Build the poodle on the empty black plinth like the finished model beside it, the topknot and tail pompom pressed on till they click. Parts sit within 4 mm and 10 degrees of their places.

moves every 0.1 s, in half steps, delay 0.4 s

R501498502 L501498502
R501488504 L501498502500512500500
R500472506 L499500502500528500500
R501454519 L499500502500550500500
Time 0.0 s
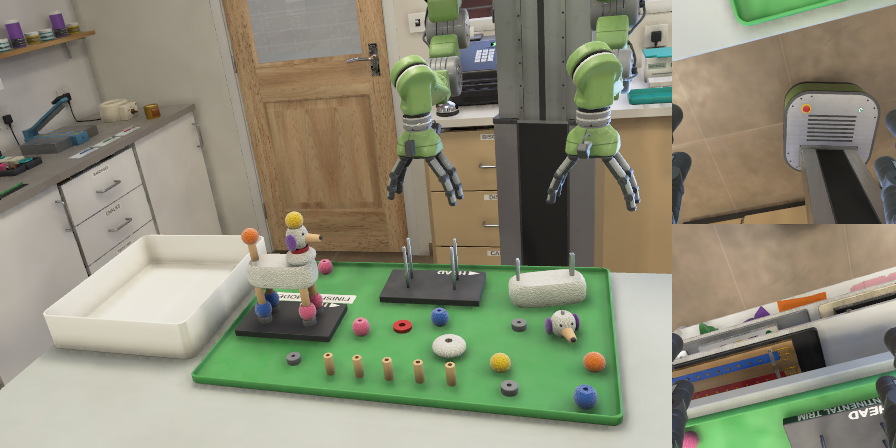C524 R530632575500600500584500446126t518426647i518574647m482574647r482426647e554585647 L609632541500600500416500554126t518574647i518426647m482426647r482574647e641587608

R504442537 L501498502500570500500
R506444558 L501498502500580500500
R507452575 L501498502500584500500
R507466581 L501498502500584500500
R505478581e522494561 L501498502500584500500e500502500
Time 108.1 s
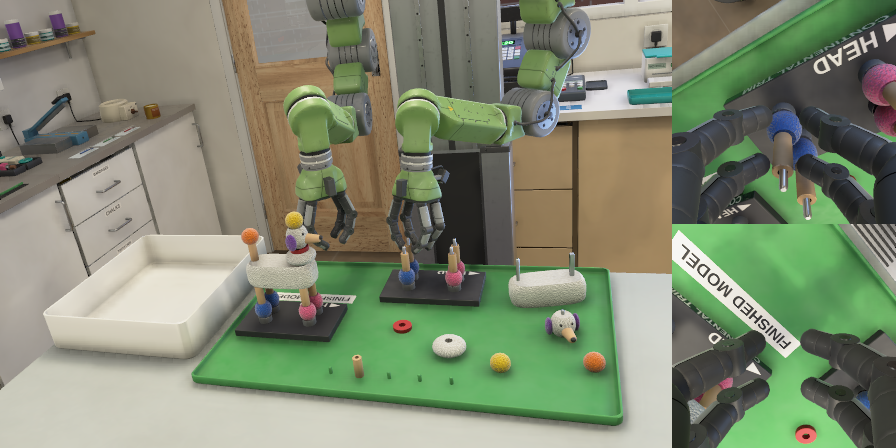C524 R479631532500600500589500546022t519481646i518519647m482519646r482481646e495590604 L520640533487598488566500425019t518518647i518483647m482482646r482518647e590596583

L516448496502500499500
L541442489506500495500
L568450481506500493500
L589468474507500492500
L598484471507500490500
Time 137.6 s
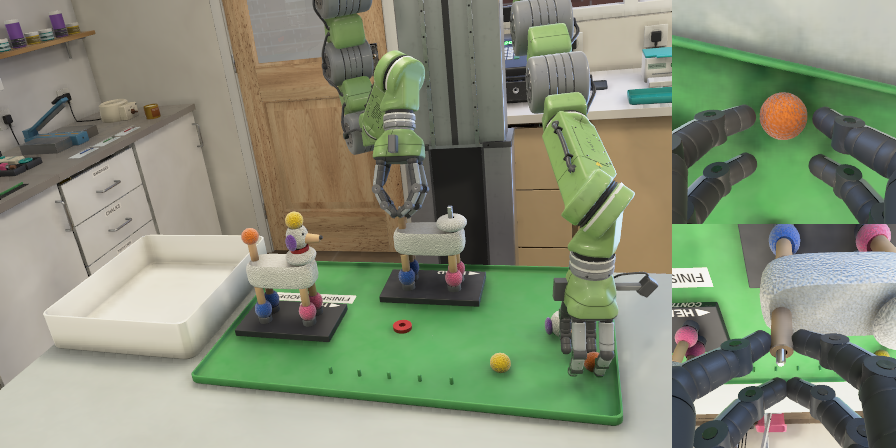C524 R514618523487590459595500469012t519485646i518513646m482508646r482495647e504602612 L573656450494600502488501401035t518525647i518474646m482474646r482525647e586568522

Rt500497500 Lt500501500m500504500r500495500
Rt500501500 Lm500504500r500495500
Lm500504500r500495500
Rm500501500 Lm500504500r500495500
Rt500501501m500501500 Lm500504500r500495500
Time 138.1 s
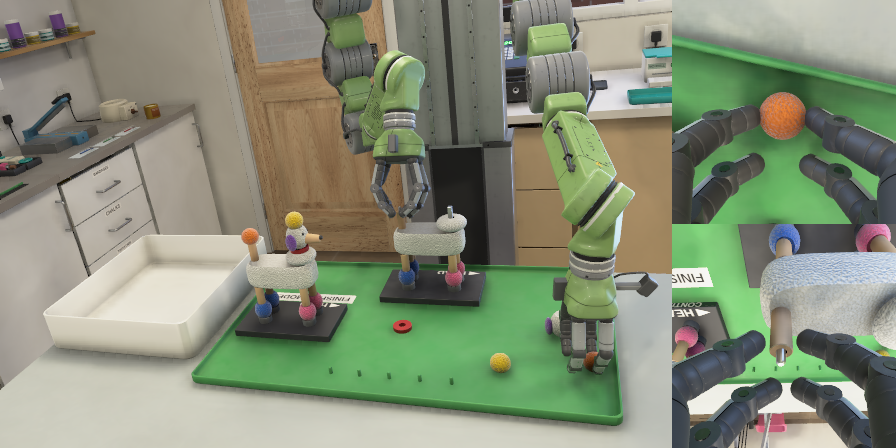C524 R514617523487590459595500469019t519481646i518516646m482512646r482491647e504602612 L573656450494600502488501401027t518520647i518477647m482479646r482519647e586568522

Lm500504500r500495500
Lm500504500r500495500
Lm500504500r500495500
Lm500504500r500495500
Lm500504500r500497500
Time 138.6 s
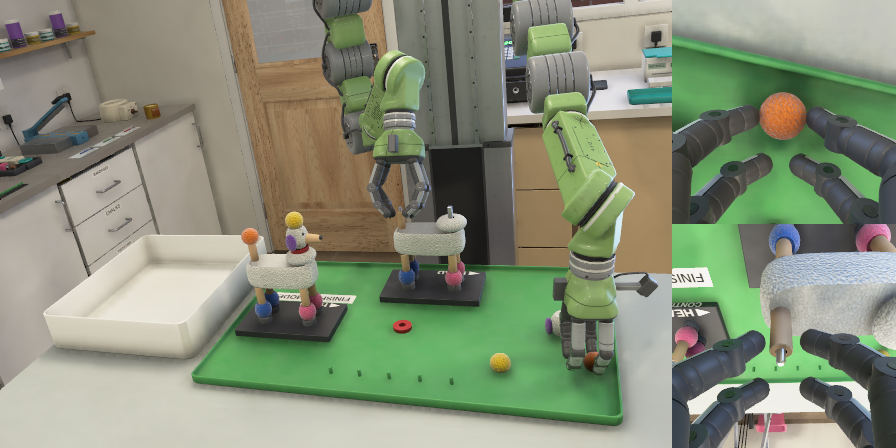C524 R514617523487590459595500469022t519481646i518519647m482518646r482481647e504602612 L573656450494600502488501401029t518521647i518476647m482485646r482511647e586568522

Lm500504500
Lm500505500
Lt500497499i500503499m500503498r500496498
Lt500492498i500510498m500509496r500489495
Lt500495500i500504500m500504499r500498499
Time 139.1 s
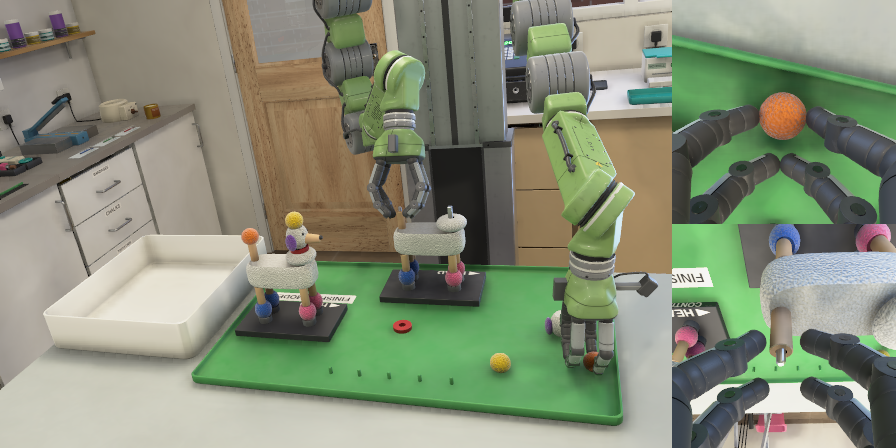C524 R514617523487590459595500469021t519481647i518519647m482519646r482481647e504602612 L573656450494600502488501401029t518521647i518476647m482491647r482505647e586568522

Lt500497499i500504499m500506498r500494497
Lt500493497i500511496m500513494r500487494
Lt500488495i500519493m500519490r500480490
R499496502 L499494504r500481490
R499476502 L499480504498498501500m500519491r500481490
R498458508502500501500 L498460506498496501500
R483454537507500498500 L492440512498490499500t500488495
R466462565512500495500e496486507 L484422520500482500500e495522530
R454476584516500494500 L473414536500474500500
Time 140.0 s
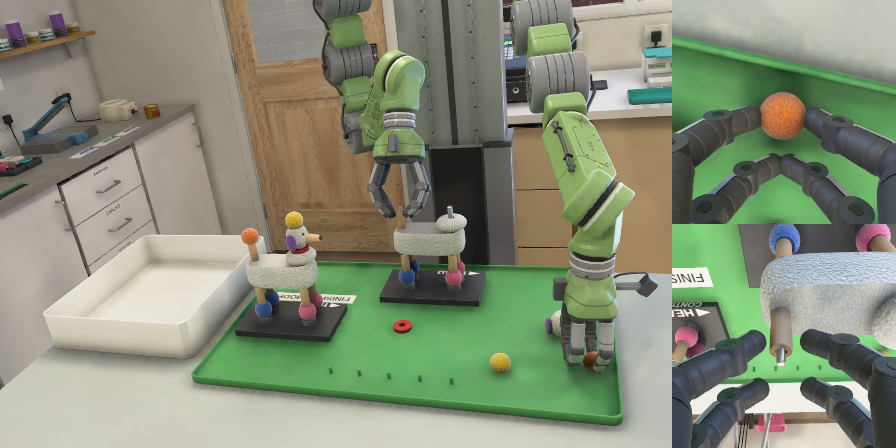C524 R514617523487590459595500469021t519481647i518519647m482519646r482481647e504602612 L573656450494600502488501401024t518519646i518479646m482493646r482504646e586568522

R450490592516500494500 L461414547500470500500
R450502592514502496500 L449420560502466501500
R456510585514502496500 L443430567502466501500
R463516570513500498500 L439442572502466501500
R471522556511500497500 L437450573504466501500
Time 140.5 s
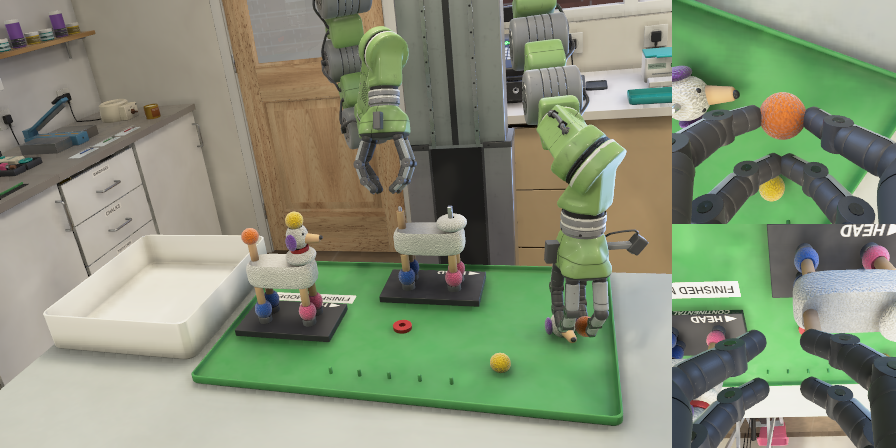C524 R508608535489593466595500469021t519481647i518519647m482519646r482481647e502598614 L570639453493600499501499400024t518518646i518479646m482493646r482504646e586575531

R481526536509500498500 L436456575504464501500
R490526520508500500500 L435460579502464501500
R495516509 L434466581502466501500
R498506506 L434468583504466501500
L433470585504464501500
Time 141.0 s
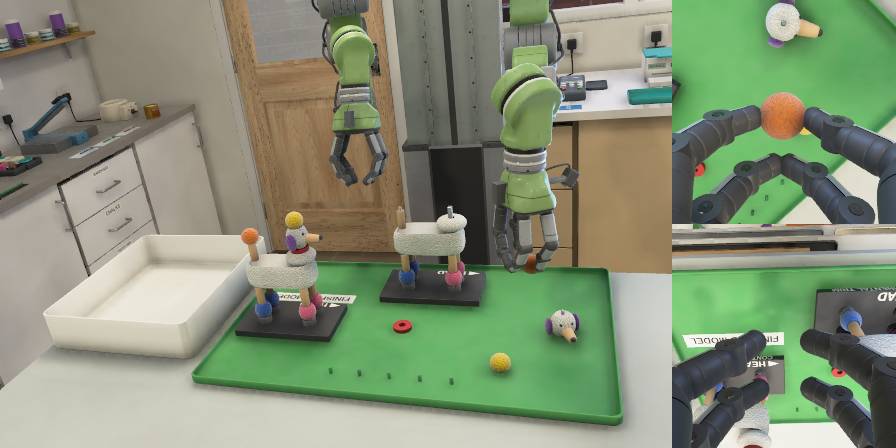C524 R497611555493597477595499469021t519481647i518519647m482519646r482481647e500594633 L555621471494600496532498405024t518518646i518479646m482493646r482504646e580577545

L433472585502464501500
L433476585502464501500
L434480583502462501500
L437484579502462501500
L445488573502464501500
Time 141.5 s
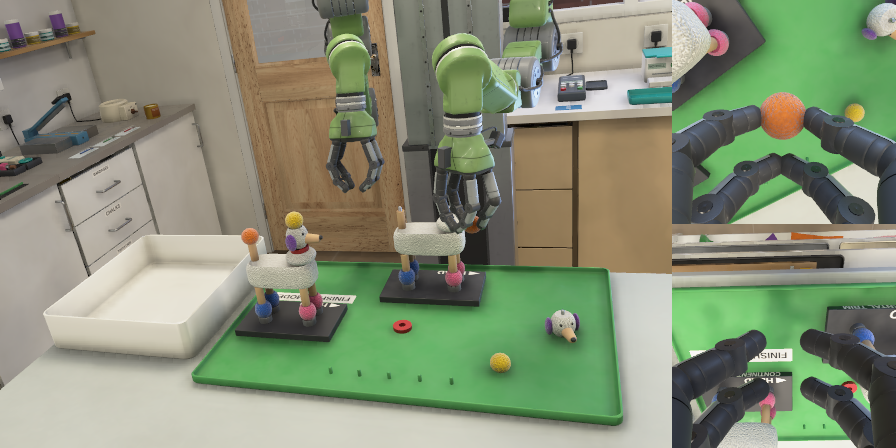C524 R495614558493598480595500469021t519481647i518519647m482519646r482481647e501594635 L539612490495600495559499419024t518518646i518479646m482493646r482504646e576573560

L454494564502466501500e487492521
L461500553502470501500e487504515
L474506538502472501500e491506510
L484510525502474501500
L494506513
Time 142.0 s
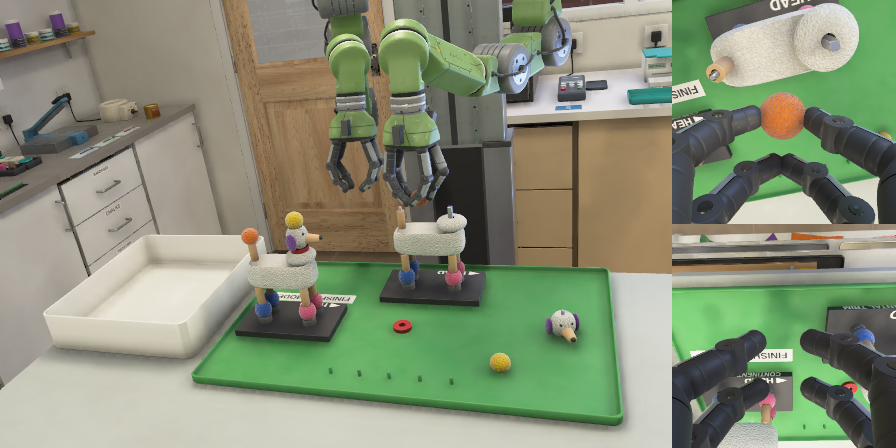C524 R495614558493598480595500469021t519481647i518519647m482519646r482481647e501594635 L520606513497600493585499447024t518518646i518479646m482493646r482504646e573568570

L501502504501496502500
hold
L503500503500500500500
L501498502
hold
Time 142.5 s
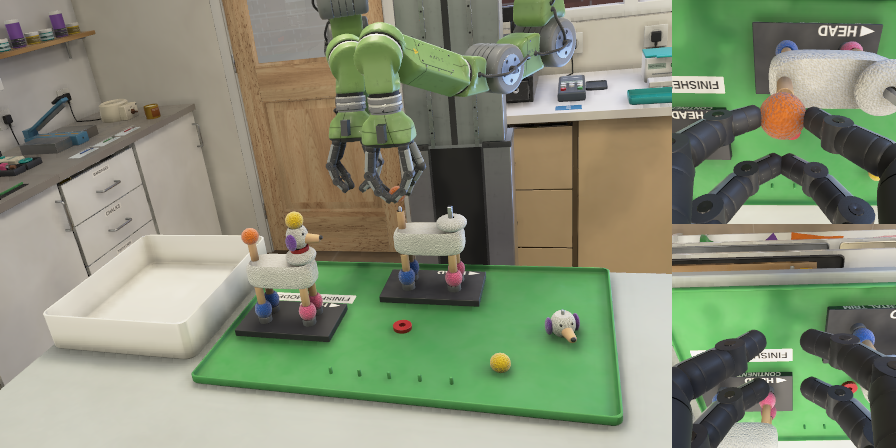C524 R495614558493598480595500469021t519481647i518519647m482519646r482481647e501595635 L513608522499600493595499468024t518518646i518479646m482493646r482504646e570569573

R501498502 L502500501
L504506501
L506510502
L504510501
L502508501
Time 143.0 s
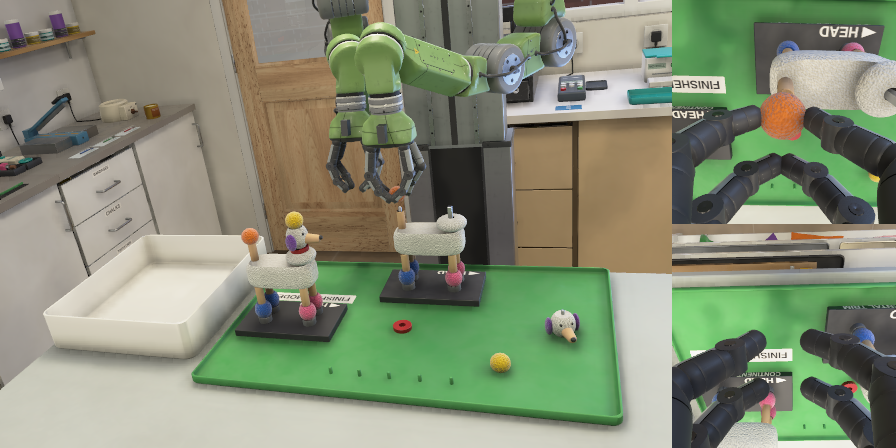C524 R495614558493598480595500469021t519481647i518519647m482519646r482481647e501595635 L513608522498600493595500469024t518518646i518479646m482493646r482504646e571569573

L502508501
L501510502
L501510502
L501508502
hold
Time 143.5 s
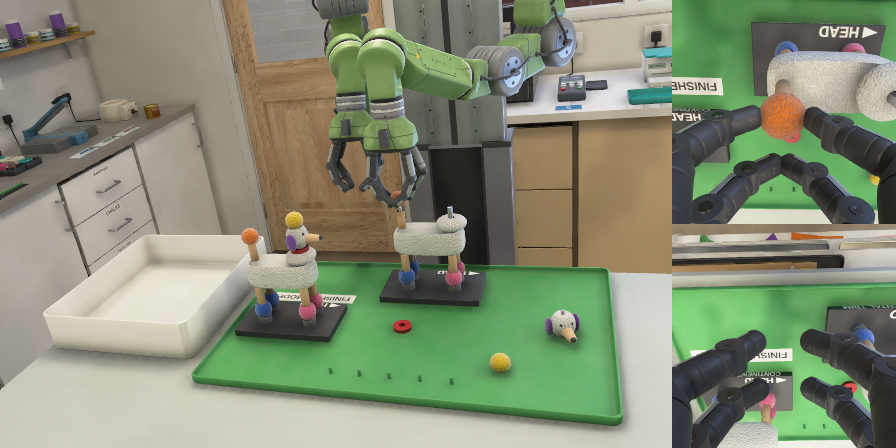C524 R495614558493598480595500469021t519481647i518519647m482519646r482481647e501594635 L513610522498600493595499469024t518518646i518479646m482493646r482504646e571570573

hold
hold
hold
hold
L504500501
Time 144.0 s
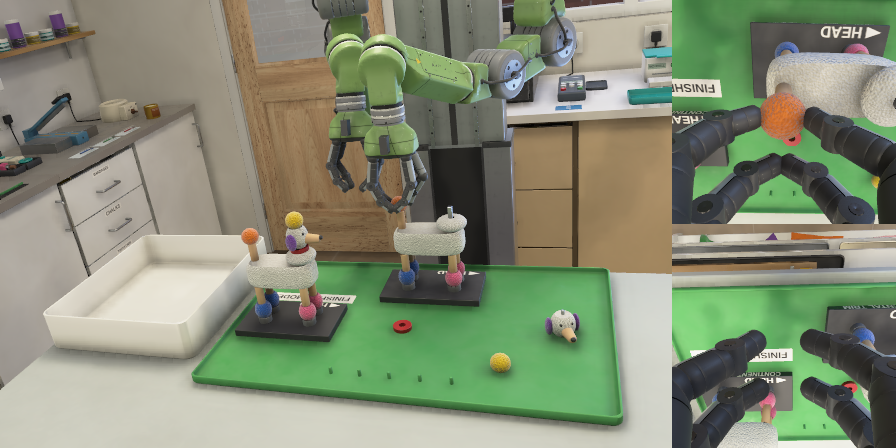C524 R495614558493598480595500469021t519481647i518519647m482519646r482481647e501594635 L513613522498600493595500469024t518518646i518479646m482493646r482504646e571572574

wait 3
L504502501t500478490i500532485m500532480r500468479
L504504501t500466480i500547469m500546461r500455459
L504508501t500461474i500553460m500550451r500450449
L502514501
L501518502t500463476
L503520503
L504522501
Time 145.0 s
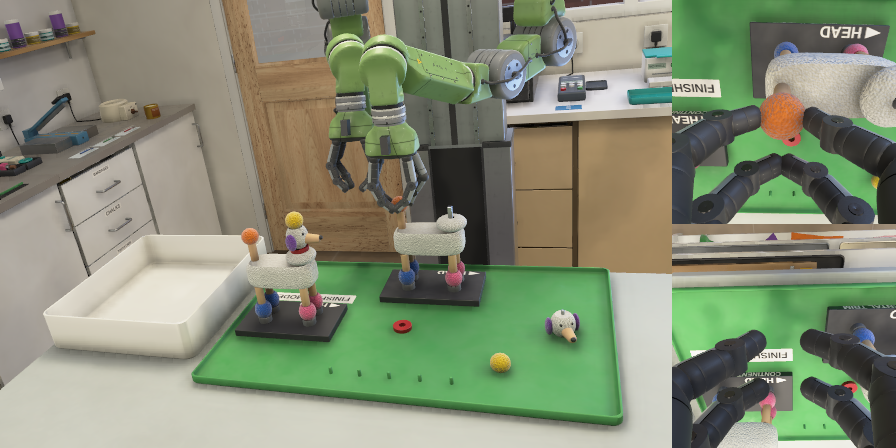C524 R495614558493598480595500469021t519481647i518519647m482519646r482481647e501594635 L514613522498600493595500469022t518517646i518479646m482494646r482503646e571572574

hold
hold
Rt500497501i500503501m500503501r500497501
Rt500484504i500516504m500516504r500484504
Rt500465504i500536504m500535504r500464504
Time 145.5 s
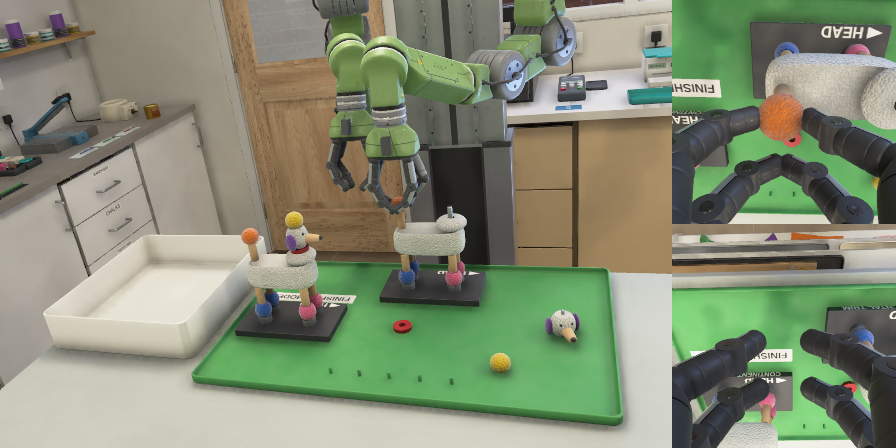C524 R495614558493598480595500469021t519481647i518519647m482519646r482481647e501594635 L514613522498600493595500469021t518516645i518479645m482494646r482503646e572572573

Rt500457500i500547500m500547500r500453500
Rt500463496i500540496m500540496r500460496
Rt500477495
hold
Lm500548452r500452450
Lt500463476i500553462m500547452r500453450
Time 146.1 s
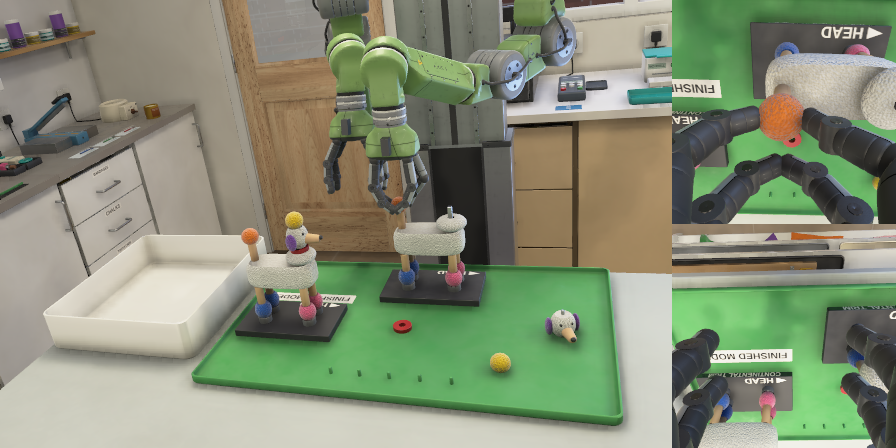C524 R495614558493598480595500469085t519449651i518550652m482550651r482450652e501595635 L514613522498600494595500469021t518516645i518479645m482494646r482503646e571572573

Lm500548452
Rt500501500m500499500 L502518501r500452450
L502512501m500547452r500453450
L502506501m500548452r500452450
Rm500501500 L502500501m500547452r500453450
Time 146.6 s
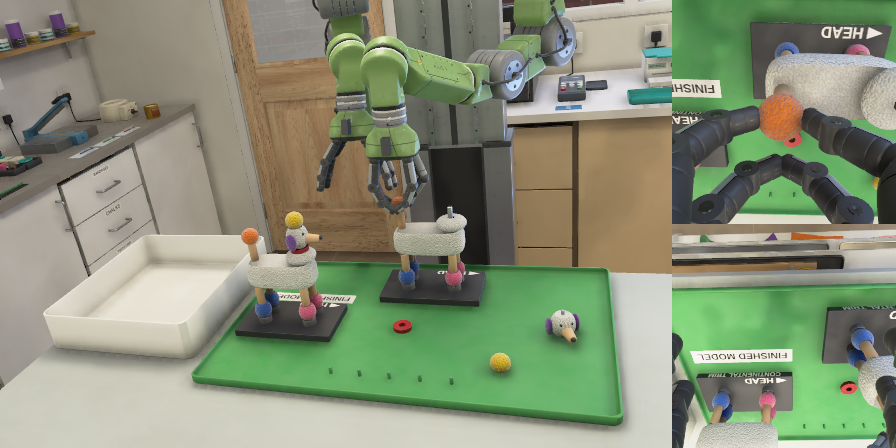C524 R495614558493598480595500469126t519426646i518573647m482574647r482427647e501595635 L514613522498600494595500469021t518516645i518479645m482495645r482503646e571572573

Rm500501500 L501498502t500479490i500531486m500530481r500470480
Lt500500499i500501500m500501500r500499500
Lt500501500i500499500m500499500r500501500
L504498501t500501500i500499500r500501500
Lt500501500i500499500m500499499r500501499
Lt500502500i500499500m500499499r500501499
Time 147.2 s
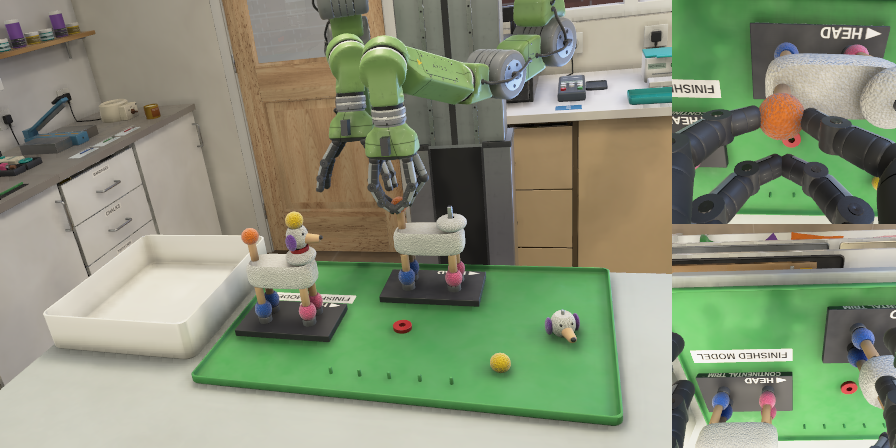C524 R495614558493598480595500469126t519427647i518573647m482573647r482427647e501594635 L514613522498600494595500469022t518517645i518479645m482494646r482503646e571572574

Lt500509500i500492500m500488500r500512499
Lt500510501i500488500m500482500r500519500
Lt500507501i500490501m500484501r500519501
Lt500502501i500497501m500490501
Rt500506500i500495500m500495500r500505500 L500490500500502500500t500498500i500503500
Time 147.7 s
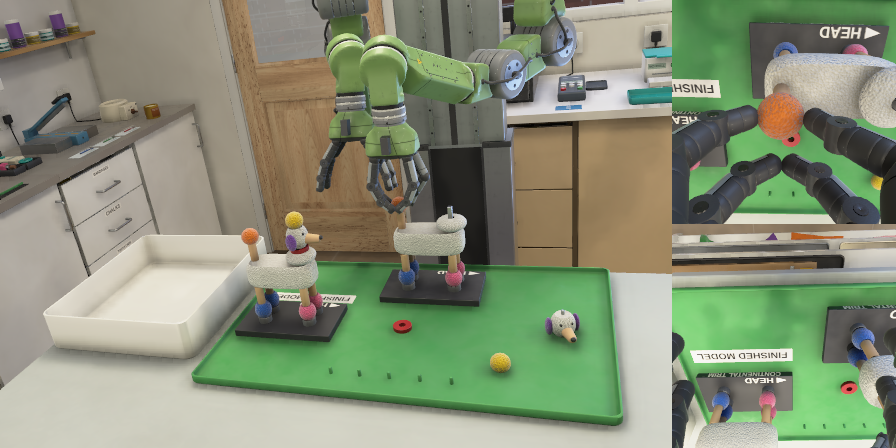C524 R495614558493598480595500469126t519427647i518573647m482574647r482427647e501594635 L514613522498600493595500469028t518520645i518476646m482491646r482506646e572572574

R501500502501500498500t500511500i500489500m500489500r500511500 L501472498498506499500i500505500
Rt500512500i500489500m500489500r500511500 L503468476498514499500i500505500m500499500
Rt500509500i500490499m500490499r500510499 L506480443498526501500i500505500
Rt500506500i500489500m500489500r500510500 L512498418499534502500t501500501
Rt500504500i500489500m500489500r500510500 L521510406498536501500i500502500
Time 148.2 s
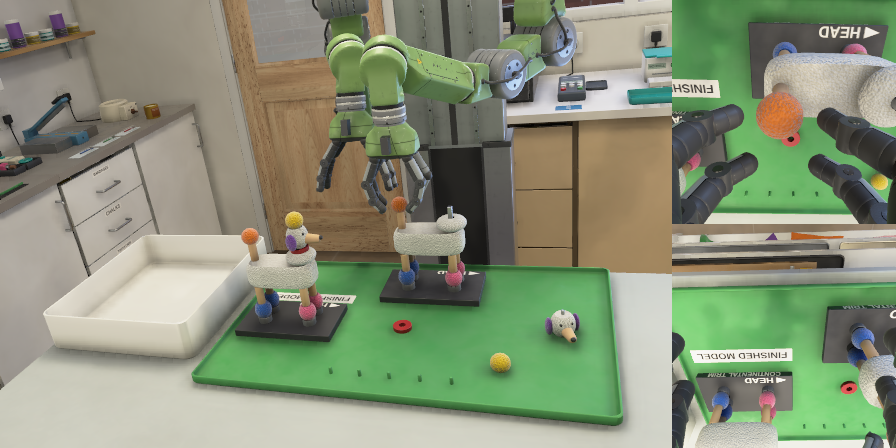C524 R495614558493598480595500469126t519428647i518572647m482572647r482428647e501594635 L514612521498600493595499468046t518528646i518467647m482474647r482526647e571571573

Rt500505500i500488500m500488500r500511500 L533518403498536501500
Rt500506499i500489498m500489498r500511499 L542520406498536501500
Rt500507500i500489494m500489494r500511496 L553522413495536503500
Rt500508500i500488488m500488488r500512490 L563524423495536503500
Rt500509498i500487486m500487486r500513485 L572526432497536503500e525526464
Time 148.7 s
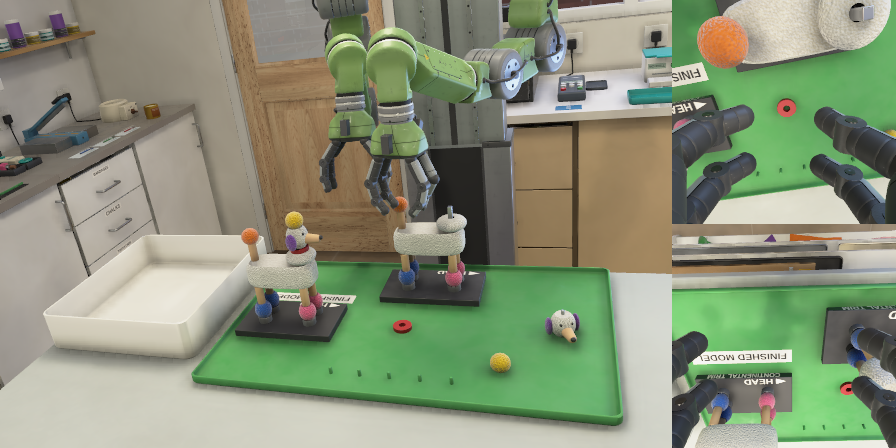C524 R495614558494598481595500469095t519443647i518554647m482554647r482445647e501594635 L516609505496600493584499446038t519527647i518473646m482473647r482527647e568570564

Rt500509495i500489490m500489490r500511488 L583528439497536503500
Rt500509491i500490495m500490495r500510493 L589530451498534501500
Rt500509488i500492498m500492498r500509498 L594528463496534501500
Rt500511489r500506499 L597532475498534501500
Rt500509493 L598536487498534501500
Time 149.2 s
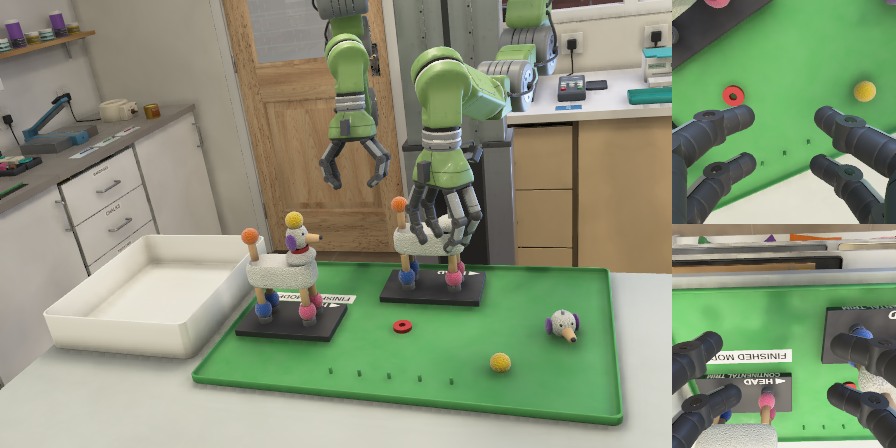C524 R495614558494598481595500469064t519454646i518534636m482534636r482465638e501594635 L531616482492599494561500421038t519527647i518473646m482473647r482527647e572574551

R502496499t500508497 L595540497498532501500
R503492490t500497502i500499500m500499500r500501500 L586546505498530501500
R504488480502500499500t500501499i500495499m500495499r500505499 L569550508500526500500
R504488472505500497500t500503499i500499500m500499500r500501500 L550550508500522500500
R504490464t500506498i500498499m500498499r500503499e498470464 L531546507498518499500
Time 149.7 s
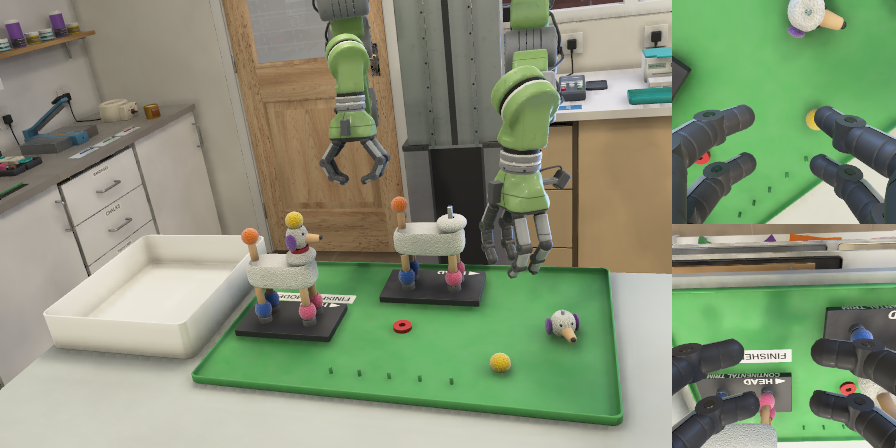C524 R495614558494598481595500469038t519469632i518524631m482524631r482476631e501594635 L554624473488599496535500406038t519527647i518473646m482473647r482527647e583581548

R505490456502500499500t500504500i500502501m500502501r500498501e498476456 L515540505498512499500
R507490450502500499500e498476449 L505526504500506500500e501514502
R509490448502500499500e499474446 L501512504500502500500e501514498
R510490445502500499500i500501500m500501500r500499500 Le500504500
R509492442502500499500
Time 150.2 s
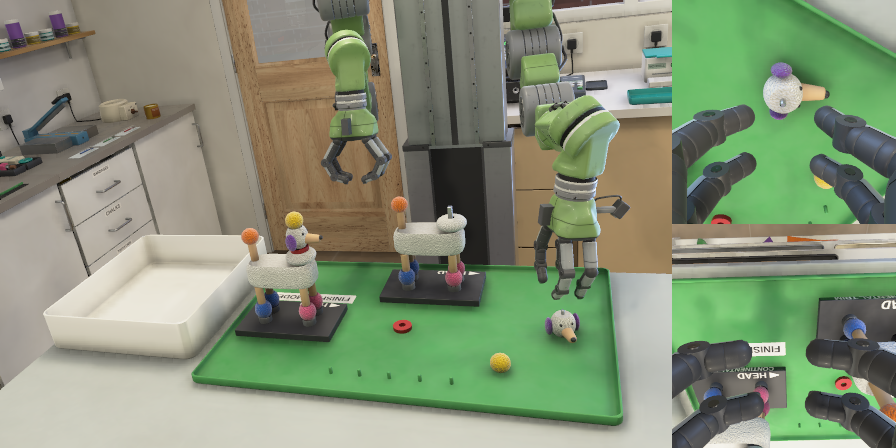C524 R496612551495599484595500469029t519475630i518521630m482521630r482479630e501589628 L573638474486599498509499400038t519527647i518473646m482473647r482527647e590587551

R509496442502500499500
R510496445502500499500
R510498445502500499500
R510500445502500499500
R511502443502498499500
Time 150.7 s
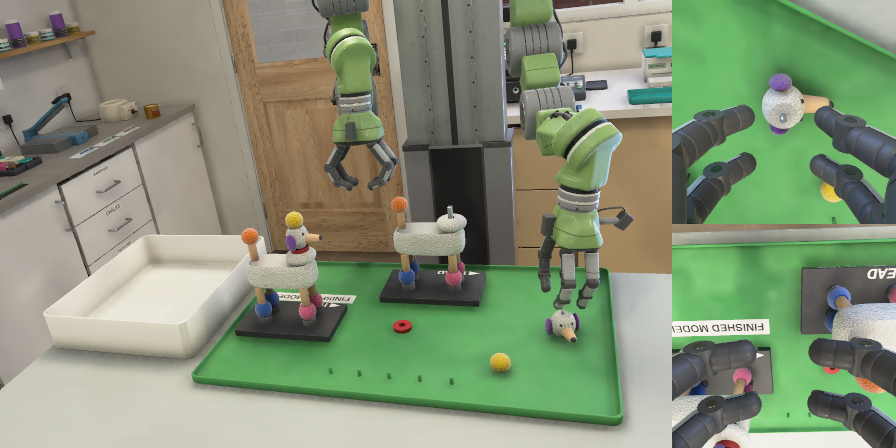C524 R499610536496599488595500469029t519477631i518522631m482522631r482477631e501583613 L574642474486599498507499400038t519527647i518473646m482473647r482527647e591589552

R510508445502498499500
R510512447502500499500
R511516447501500498500
R511522449501500498500
R510530453501500498500
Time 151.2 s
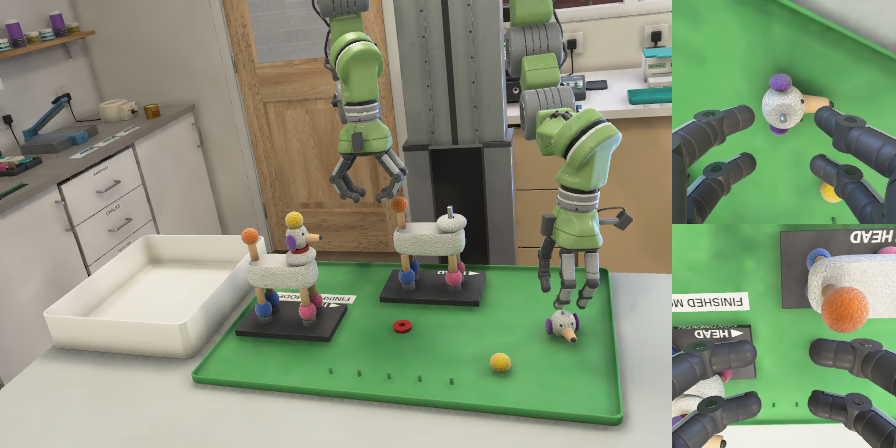C524 R502610522497600492595500469029t519477631i518522631m482523631r482477631e501580595 L574642474486599498507499400038t519527647i518473646m482473647r482527647e591589552

R508536459502500499500
R507540462
R506546466501498498500
R506550473
R504554480501500498500
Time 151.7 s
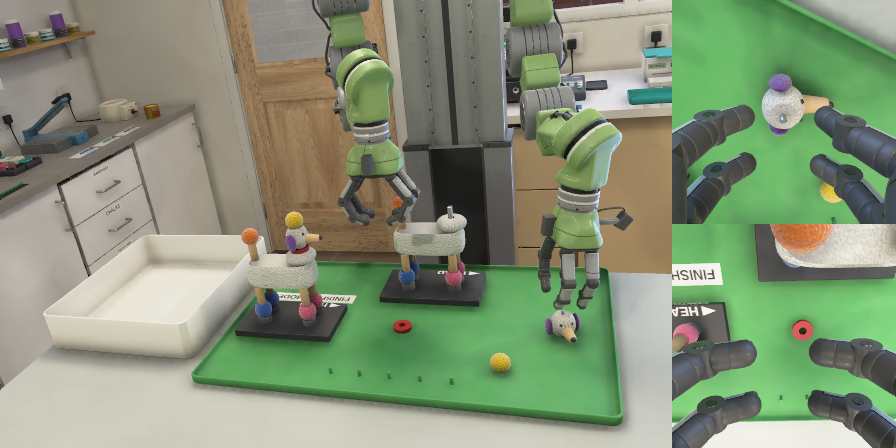C524 R505615506498600495595500469029t519477631i518522631m482523631r482477631e503580580 L574642474486599498507499400038t519527647i518473646m482473647r482527647e591589552

R503556484
R501544490
R501522498
hold
hold
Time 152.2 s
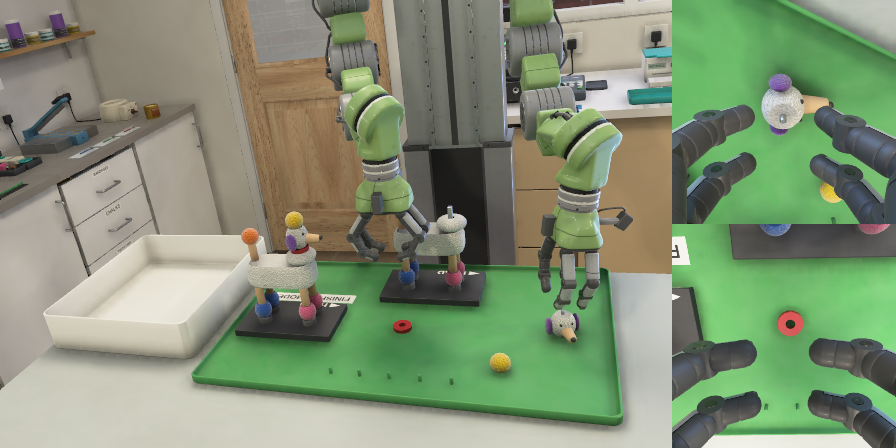C524 R507627496499600498595500470029t519477631i518523631m482523631r482477631e503583572 L574642474486599498507499400038t519527647i518473646m482473647r482527647e591589552

R499498504
hold
hold
R497498503 L498498501
hold
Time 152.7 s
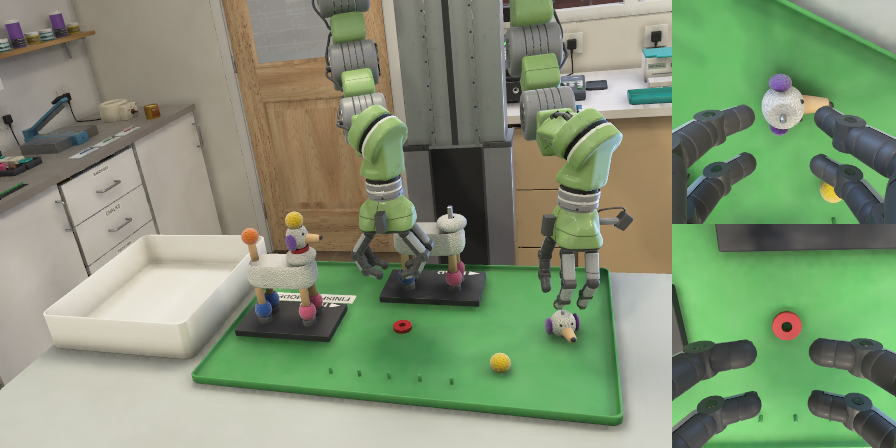C524 R508635494500600498595500470030t519477631i518523631m482523631r482477631e504584572 L574642474486599498507499400038t519527647i518473646m482473647r482527647e591589552

hold
hold
R501522498
R502544494502500499500
R502550494
R499544496
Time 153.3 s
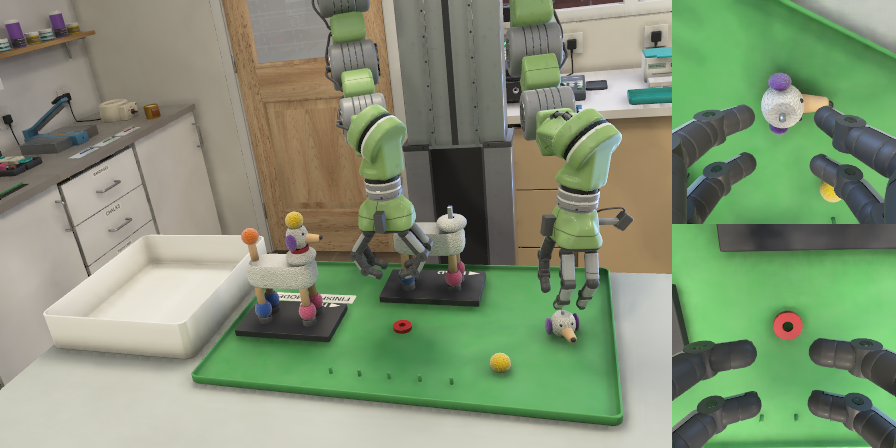C524 R508635494500600498595500470030t519477631i518523631m482523631r482477631e503584572 L574642474486599498507499400038t519527647i518473646m482473647r482527647e591589552

R498542499
R499536502
R499530502
R499526502500500500500
R499524502
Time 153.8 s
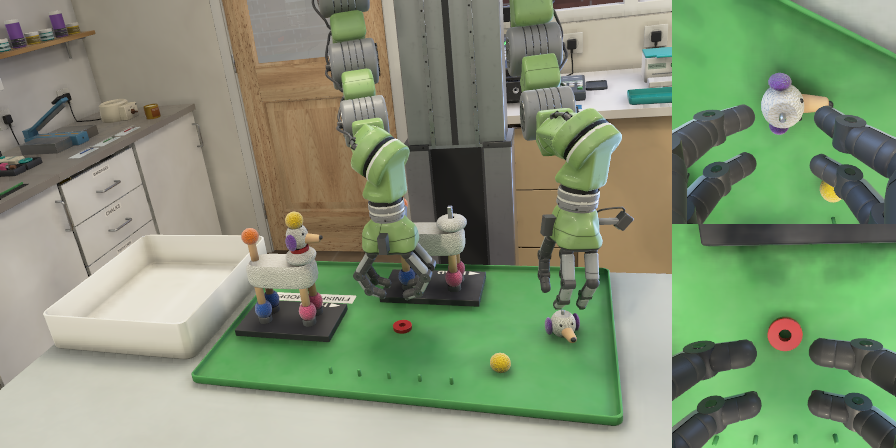C524 R508645492500600500595500470029t519477631i518522631m482523631r482477631e503585570 L574642474486599498507499400038t519527647i518473646m482473647r482527647e591589552

R500520500
R499514502
hold
R499498504
hold
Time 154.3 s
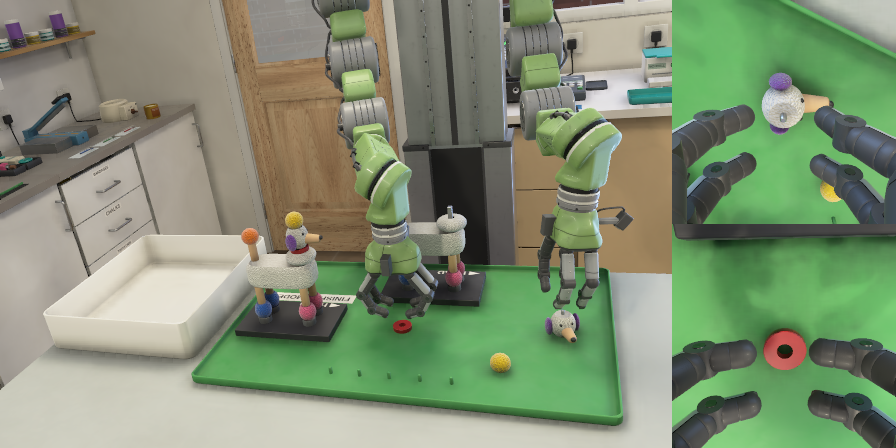C524 R508653492500600500595500469029t519477631i518522631m482523631r482477631e503586569 L574642474486599498507499400038t519527647i518473646m482473647r482527647e591589552

R499500504
R499514504500498500500
R500526506
R500526506
R499520504
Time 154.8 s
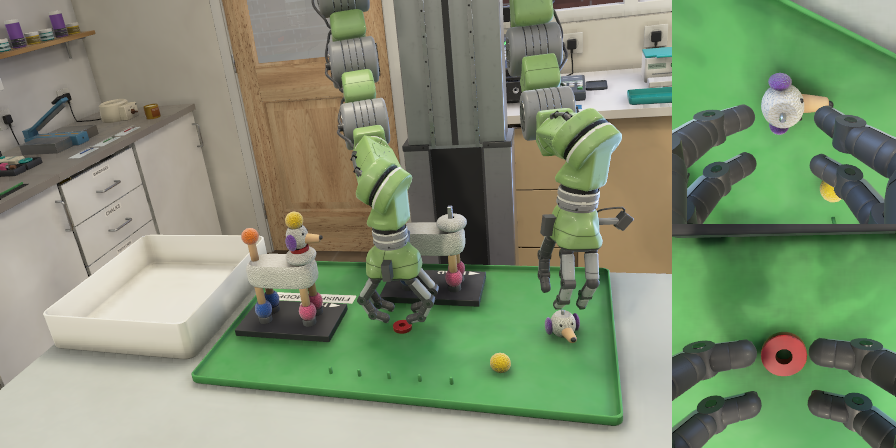C524 R508656492500600500595500469029t519477631i518522631m482523631r482477631e504586569 L574642474486599498507499400038t519527647i518473646m482473647r482527647e591589552

R499510504
hold
hold
Rt500503500i500497500m500497500r500503500
Rt500506500i500495500m500495500r500505500
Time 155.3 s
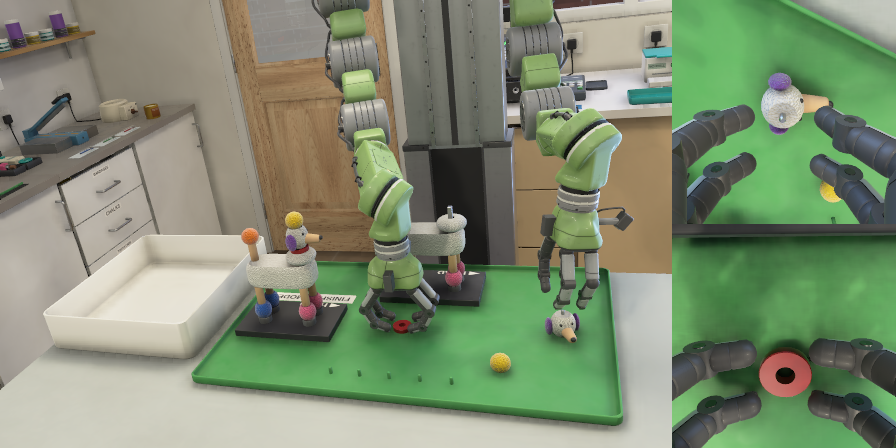C524 R508661493500600500595500470029t519477631i518522631m482523631r482477631e504587569 L574642474486599498507499400038t519527647i518473646m482473647r482527647e591589552

Ri500495500m500495500r500505500
Ri500495500m500495500r500505500
Rt500502500i500495500m500495500r500505500
Rt500502500i500495500m500495500r500505500
Rt500503500i500495500m500495500r500505500
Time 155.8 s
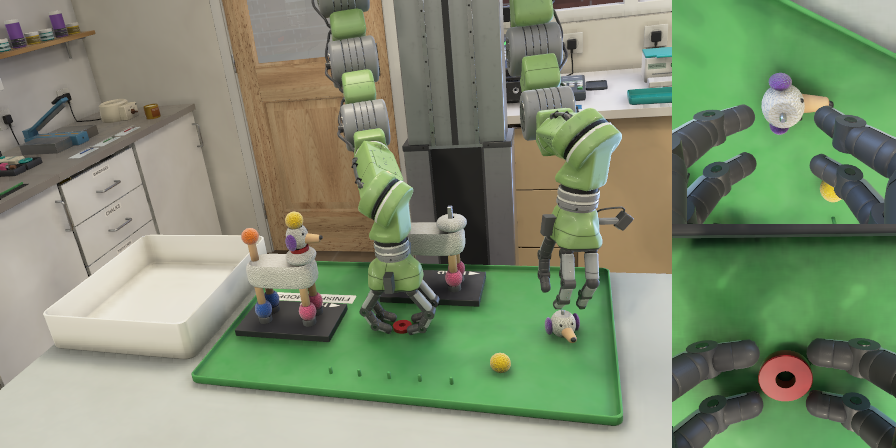C524 R508662493500600500595500470025t519480631i518520631m482520631r482479631e504587569 L574642474486599498507499400038t519527647i518473646m482473647r482527647e591589552

Rt500504500i500499500m500499500r500501500
Rt500499499i500499499m500499499
Rt500501498i500495497m500495497r500505497
Rt500503498i500492496m500492496r500508496
Rt500505497i500490495m500490495r500510495
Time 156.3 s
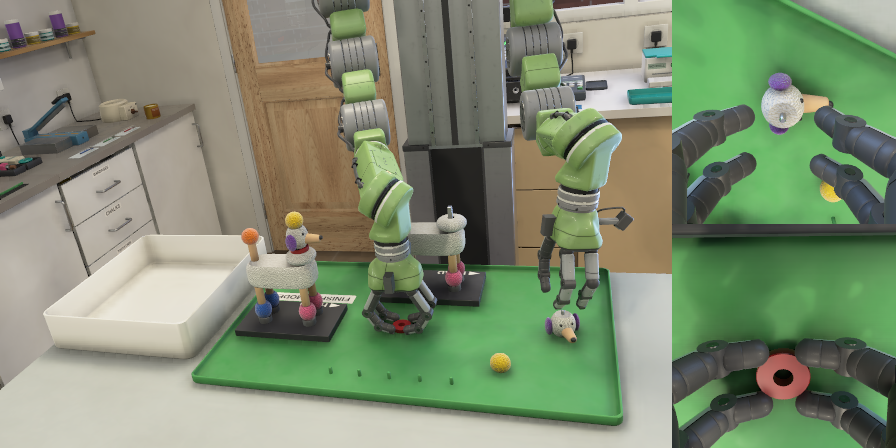C524 R508662493500600500595500470014t519484631i518514631m482514631r482485631e504587569 L574642474486599498507499400038t519527647i518473646m482473647r482527647e591589552

R499496502
R501482502
R501462502
R507440506t500503499i500494497m500493497r500508496
R516422509i500493496m500493496
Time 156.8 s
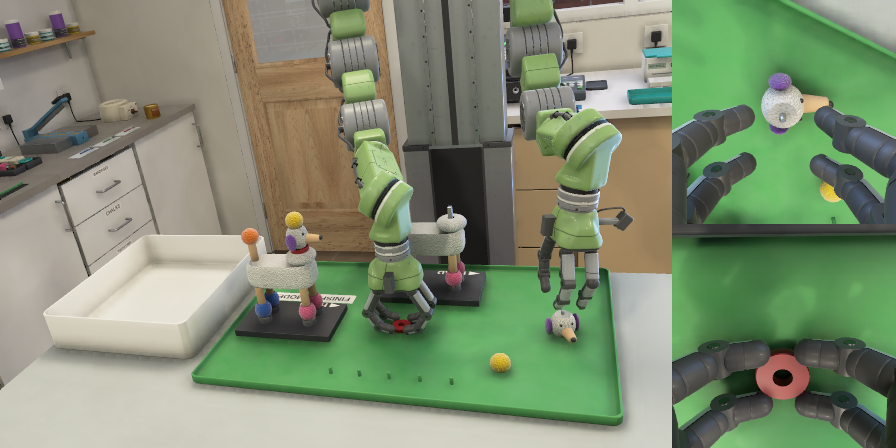C524 R508662493500600500595500470013t519485630i518514631m482514631r482485631e504587569 L574642474486599498507499400038t519527647i518473646m482473647r482527647e591589552

R531410515t500503498i500492496m500492496r500509495
R544404521t500504497m500491495r500510494
R550408527i500491495r500511494
R557410532
R561416541
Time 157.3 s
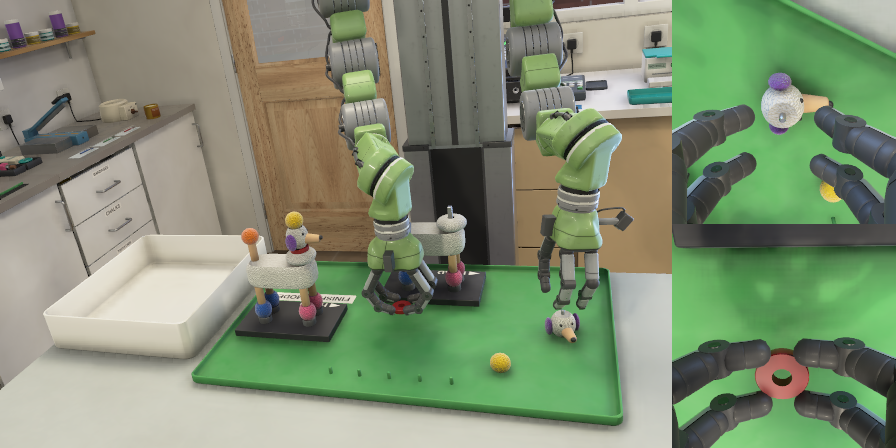C524 R509652493500600500595500470013t519485630i518514631m482514631r482484632e504587571 L574642474486599498507499400038t519527647i518473646m482473647r482527647e591589552

R561424549
R557434554502502501500
R549444558
R537460559
R526478554
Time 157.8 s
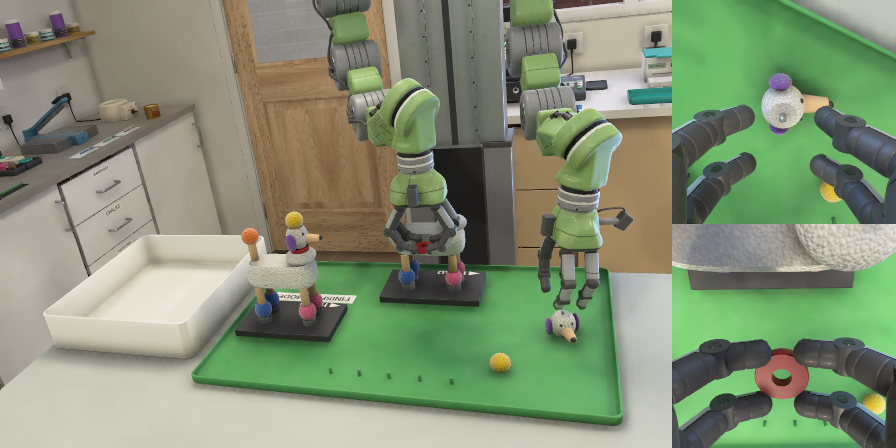C524 R524626501500600499595500470012t519486629i518514631m482514631r482484632e510583575 L574642474486599498507499400038t519527647i518473646m482473647r482527647e591589552

R515496542
R507508527
R502508513t499503499i500492496m500492496r500509495
R498504506t499502499i500494497m500494497r500508496
hold
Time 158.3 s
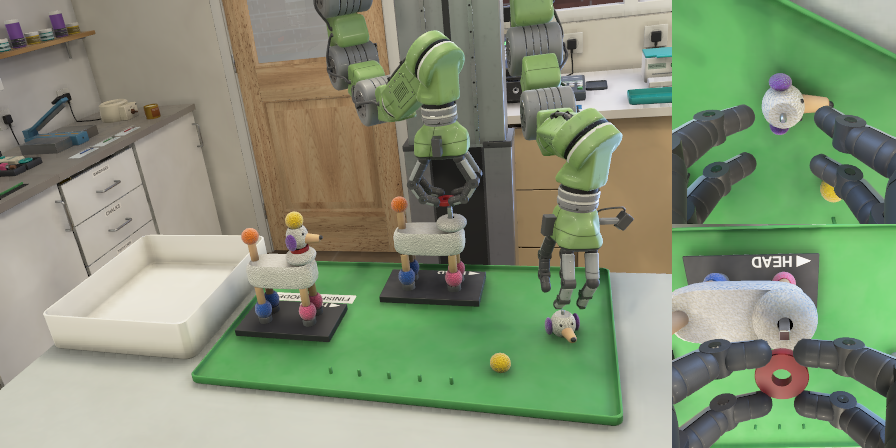C524 R536613516500600499595500469012t519486629i518514631m482514631r482484632e513579584 L574642474486599498507499400038t519527647i518473646m482473647r482527647e591589552

R499498504500502500500m500493496
hold
hold
R499504502
R500508500
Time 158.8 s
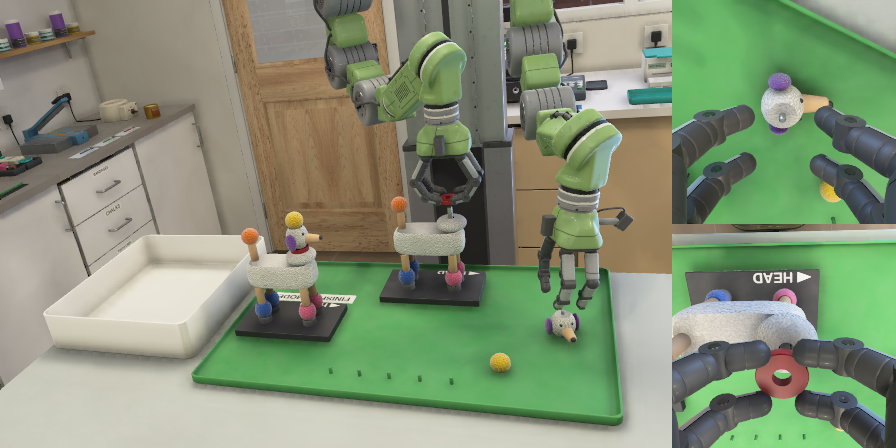C524 R537614519500600500595500469012t518485630i518513630m482514631r482484632e513579587 L574642474486599498507499400038t519527647i518473646m482473647r482527647e590589552

R499506502e501500498
R499506502e500498500
R499508504e500502500
R499510504e498504501 L499502504
R499512504e497502503 L499518504500502500500
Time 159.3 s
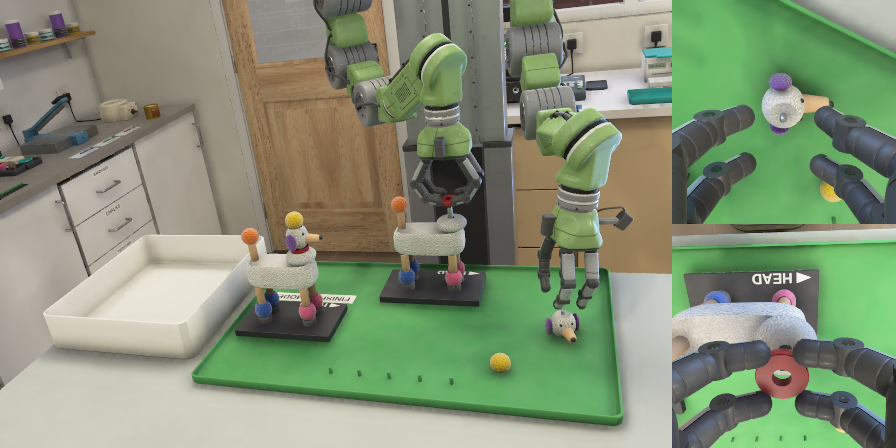C524 R537615519500600500595500468012t518485630i518513630m482514631r482484632e513580587 L574642474486599498507499400038t519527647i518473646m482473647r482527647e590589552

R499514504e497502503 L499536504
R499514502e498506501 L499546504e500508500
R499514502e500504500 L499546502500500500500e500506500
R499512502e499500502 L499540504e501508498
R499510504 L499526504e500508500
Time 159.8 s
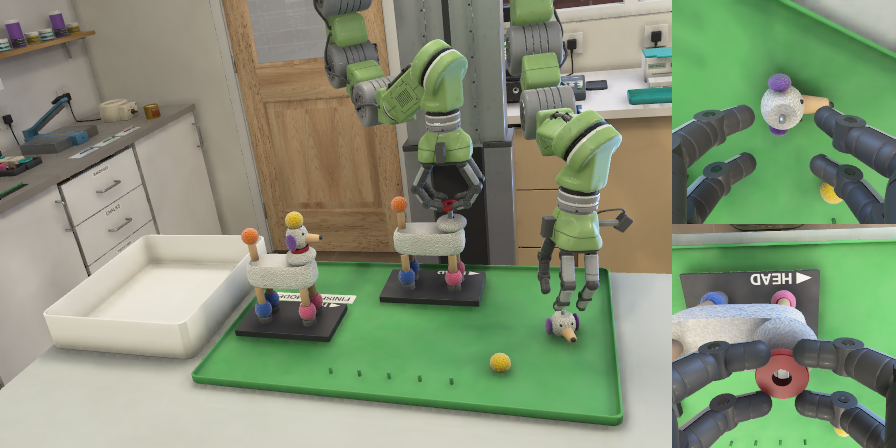C524 R537618519500600500595500468012t518485630i518513630m482514631r482484632e513580588 L574644474486599499506499400038t519527647i518473646m482473647r482527647e590589552

R499504504 L499512502
hold
hold
Lt500496500i500503500m500503500r500497500
Rt500500499i500498498m500496497r500505497 Lt500494500i500505500m500506500r500495500
